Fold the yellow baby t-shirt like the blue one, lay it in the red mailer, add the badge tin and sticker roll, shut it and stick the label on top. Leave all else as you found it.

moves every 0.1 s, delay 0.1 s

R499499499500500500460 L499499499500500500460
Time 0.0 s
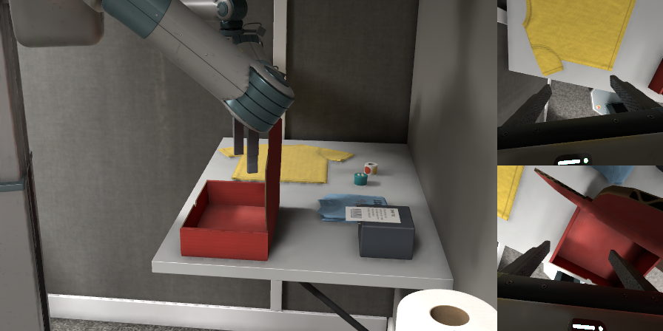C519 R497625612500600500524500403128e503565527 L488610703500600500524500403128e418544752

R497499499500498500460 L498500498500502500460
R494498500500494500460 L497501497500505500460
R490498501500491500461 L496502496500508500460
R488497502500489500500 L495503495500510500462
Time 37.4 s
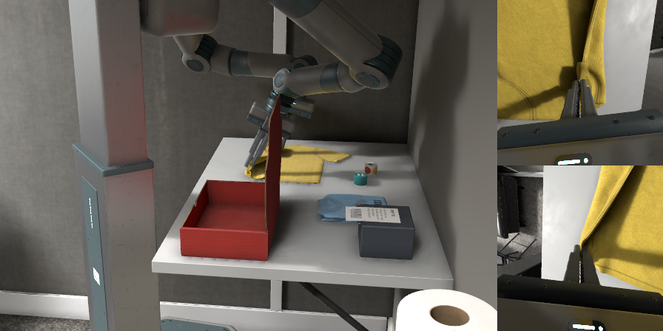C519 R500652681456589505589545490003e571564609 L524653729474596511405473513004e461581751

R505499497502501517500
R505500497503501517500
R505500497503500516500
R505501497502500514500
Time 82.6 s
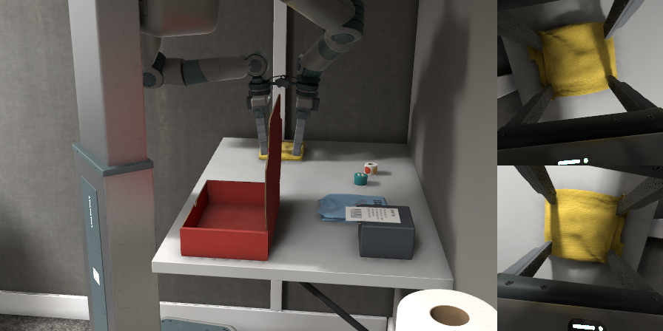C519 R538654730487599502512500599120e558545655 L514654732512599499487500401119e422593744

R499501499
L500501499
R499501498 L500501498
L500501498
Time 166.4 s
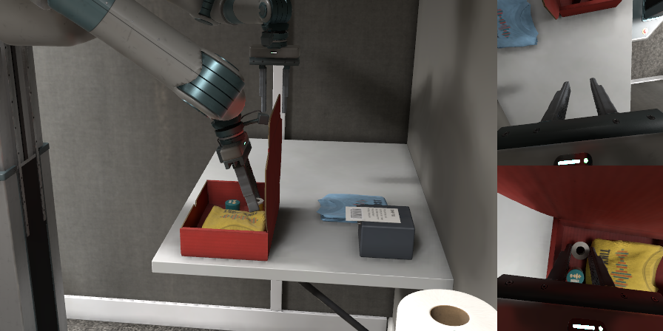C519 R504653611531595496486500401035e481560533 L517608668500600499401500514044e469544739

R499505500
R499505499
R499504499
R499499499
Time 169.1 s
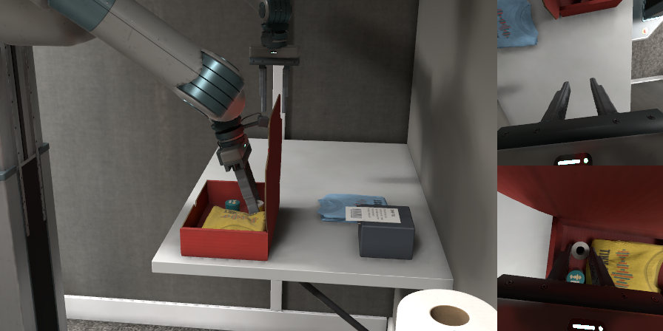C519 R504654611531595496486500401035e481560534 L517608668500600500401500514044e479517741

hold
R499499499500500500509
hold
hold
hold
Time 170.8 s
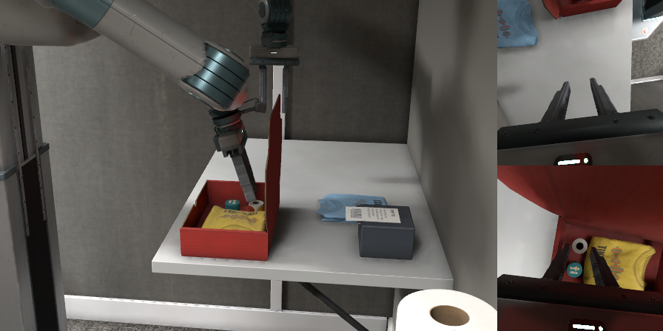C519 R502645611530595496492498400044e484556532 L517608668500600500401500515044e479517741

R494476499499495501497
R495476498498494501500
R495476498498492501497
R496475494498489502497
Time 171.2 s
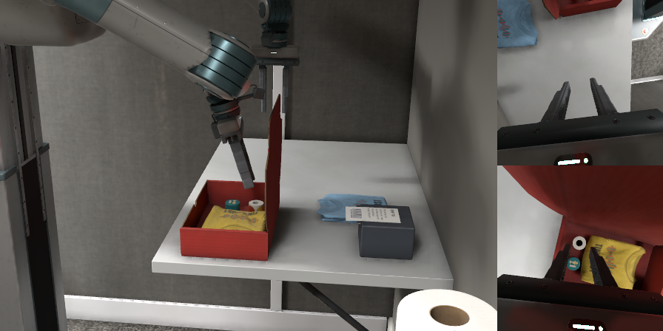C519 R500637611529596496498497400041e487550531 L517608668500600500401500515044e479517741

R495475490498485503497
R495474483497483504497e510471480
R493474477497481504497e509468475
R492473470497481504497e507467469
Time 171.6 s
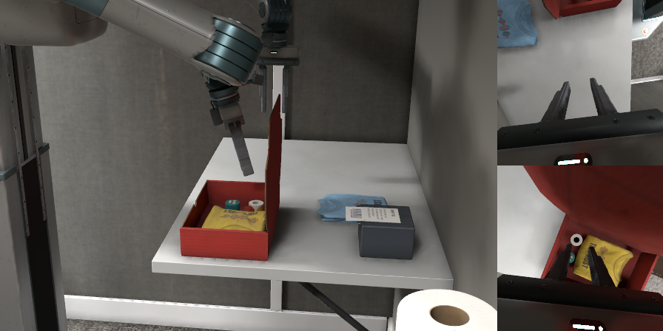C519 R499628608526596498514494401035e490543527 L517608668500600499401500515044e479517741

R491472465497480505497e504466463
R491472459497480505500e501464458
R490472455497480505500e497464454 L498499499500500500496
R489473451497480505500e493463452 L499498496
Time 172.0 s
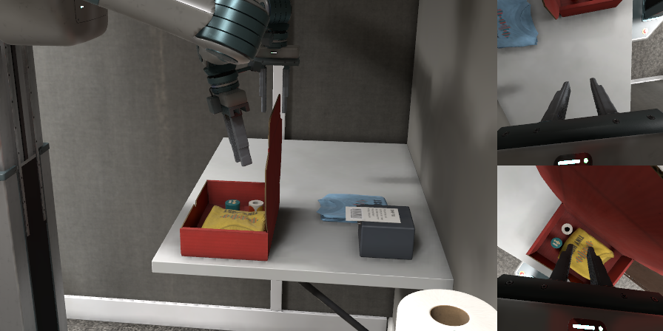C519 R496619596522598500538492408031e491531515 L517608668500600500401500515044e479517741

R489473450497480505500e489463449 L499497492500500500496
R490474449497480505500e486462451 L500495488
R490476448497479504500e482463451 L500494486500500500496
R490477450497479504500e480463454 L500493484
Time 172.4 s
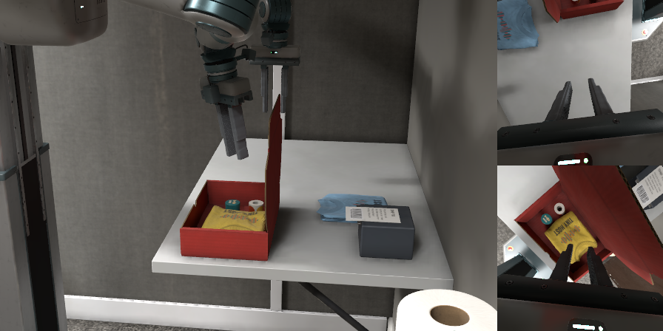C519 R493609579516599502560492421031e488518497 L517607666500600499401500514036e480517740

R490479452497480505500 L500493482
R490480456497480505500 L500492480
R491483460497480505500 L500492479
R493485466497480504500 L501492477e517498482
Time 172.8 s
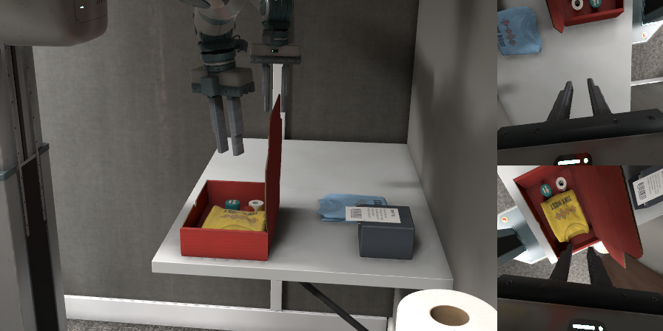C519 R489601560510600502581493441031e478503478 L517605659500600499401500515032e485517735

R494488472497481504500 L501492477500500500497
R495491479497482504500 L501491476500500500497
R497493484497485503500 L500491476
R502494488498488502500 L501491475
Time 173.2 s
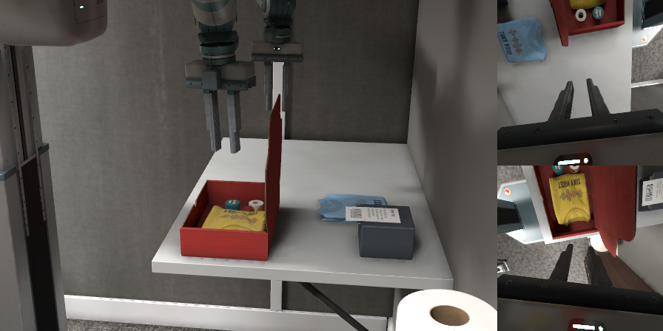C519 R488597551505600501591496459031e474498473 L518603652500600499401500514029e489517731

R506494490499491502500 L501491475
R511495491500493501500 L501491475
R516496492500494501500 L500491475
R519496492500494501500e500493501 L500491476
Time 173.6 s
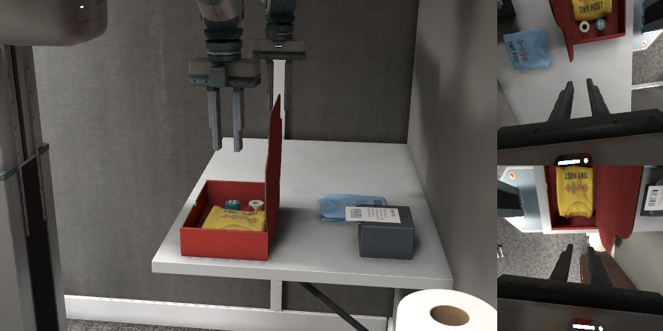C519 R490596548502600500596498471031e472495471 L519600644500600499401500514029e495517724

R521497493500495501500e501492501 L500492477
R521497493500495501500 L500492479
R521497494500495500500 L500492481
R520497495500495500500 L500493482
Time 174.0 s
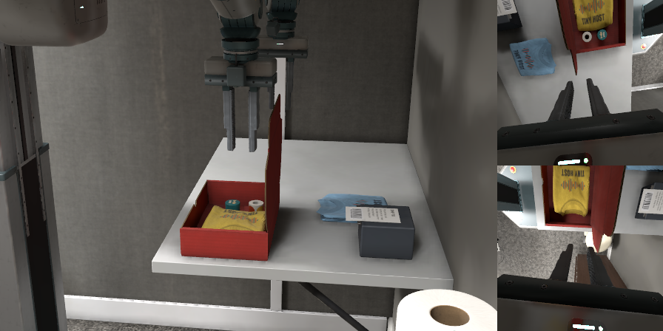C519 R497595545501600500598499478031e472493471 L519597635500600499401500514029e499517718

R520498496500496500500 L500493483
R518499496500496500500 L500494484501500500500
R517499497500496500500 L500495487
R511499498 L499496491
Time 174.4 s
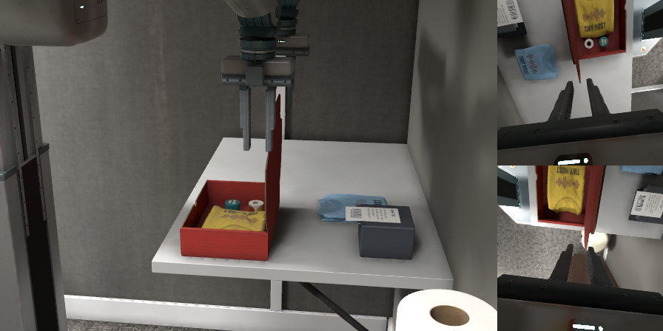C519 R505594543500600500599500483031e473492472 L519595629500600500401500514029e502516712

R506499499
hold
L499499500
hold
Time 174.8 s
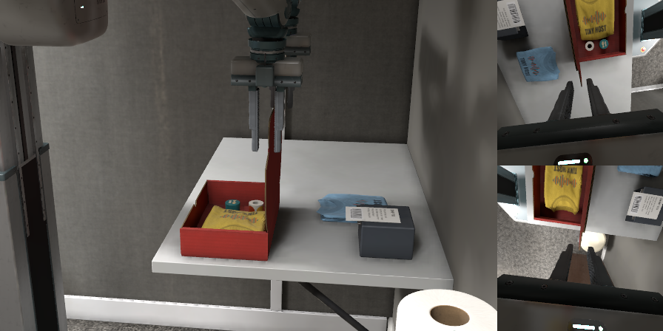C519 R508594542500600500599500486031e473492472 L520594627500600500401500514029e504516710

hold
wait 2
L499500501
hold
hold
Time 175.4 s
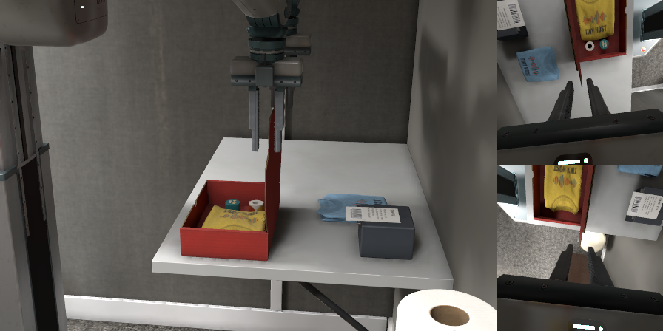C519 R508594542500600500599500486031e473492472 L520594627500600500401500515029e504516710

hold
R499505500 L499505501
R499511500 L499511501
R499517501 L498517501500499500500e499508500
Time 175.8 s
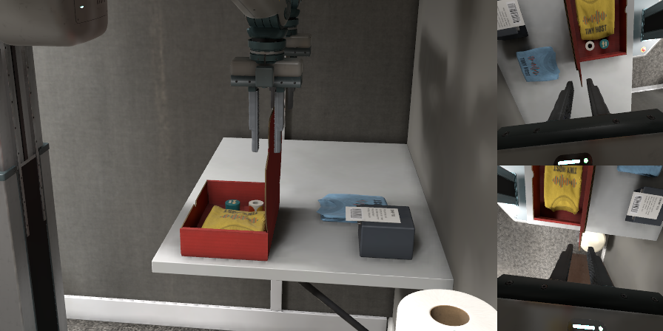C519 R508595542500600500599500486031e473493472 L520595627500600500401500514029e504516710

R499520501 L498519500e499510499
R499521501 L499520500e499510498
R499521500500500500497 L499521500499500499496e499510497
R499519500 L498520500e498511499
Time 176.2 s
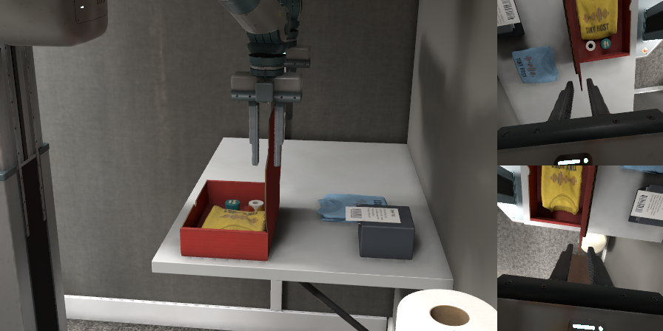C519 R508602543500600500599500486031e474497474 L520602627500600500401499514027e503519709

R499518500500500500497 L499518500500500499496
R499514500 L499514500
R499512500500500500497 L499512500500500500496
R499509500 L499509500
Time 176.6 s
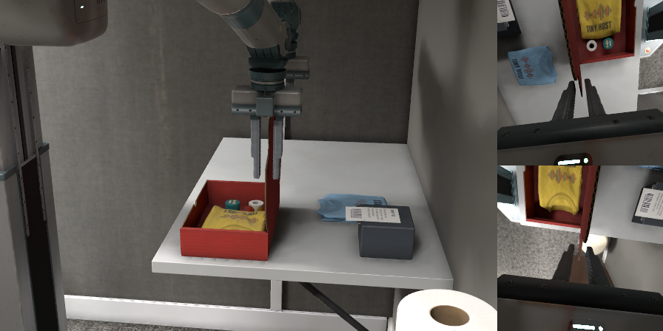C519 R508609543500600500599500486023e475501475 L520609627500600500401500514017e503523709

R499506501500500500497 L499506500500500500496
R498503501
R498501501500500500497 L498501500500500500497
R499500500
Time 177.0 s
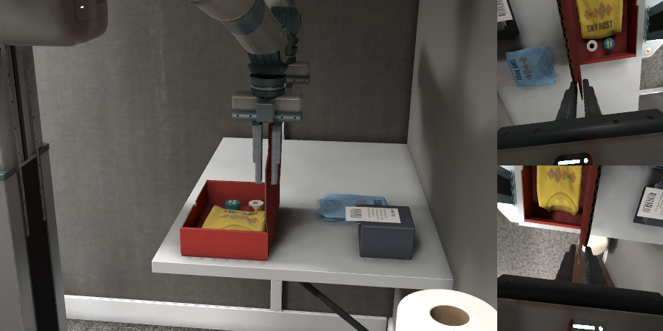C519 R508611543500600500599500486017e476503475 L520611627500600500401500514010e502525708

R499499500500500500497
R499499500
R499499500500500500497 L499499500500499500500
R498499500500503500500 L498499500500497500500
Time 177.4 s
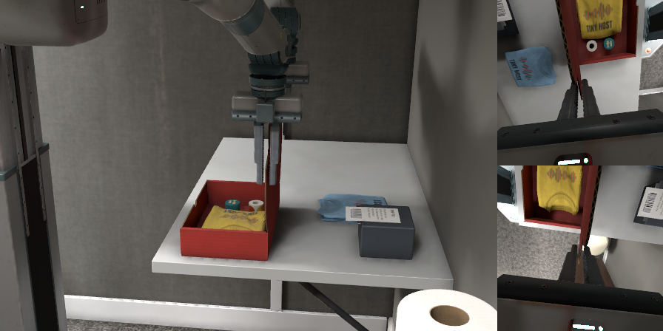C519 R508611543500600500599500486010e476503475 L519611627500600500401500513010e502525708

R497499501500506500500e501500501 L497499500500493499500
R495499501500510499500 L496499501500491499500
R495499501500511499500 L496499501500489500500
R494499501500513500500 L495498500500487500500
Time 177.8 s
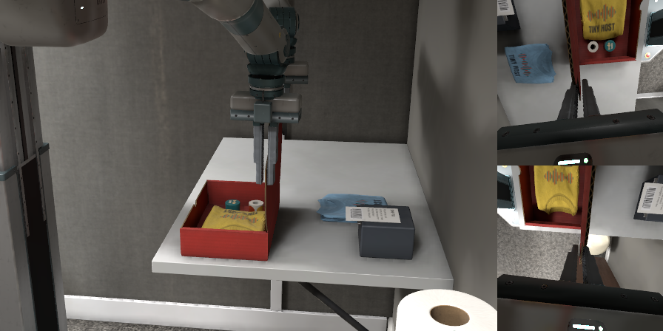C519 R507611543500600500597500478011e476503475 L519611627501600500400501505010e502525709

R494499501500514500503 L495499499500486500500
R494499502500515500500 L494499499500485500500
R494499502500515500497 L494499500500484500500
R494499503500516500500e502501503 L493499500500483500500
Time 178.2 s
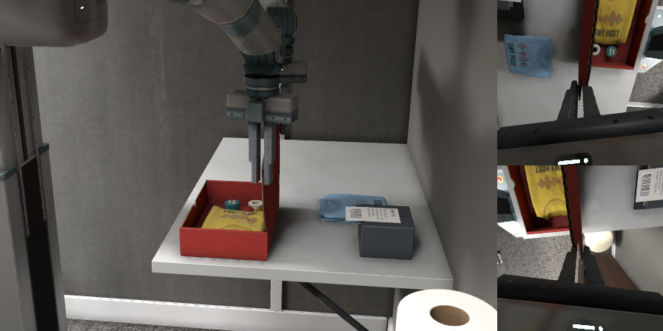C519 R506611543500600500592500461012e475504474 L517611627500600500401500488010e502527709

R494499503500518500500 L493499499500483500497
R494499504500519500497 L492499498500482500508
R494499504500519500500 L492499497500481500500
R494499504500520500500 L493499497500480500500
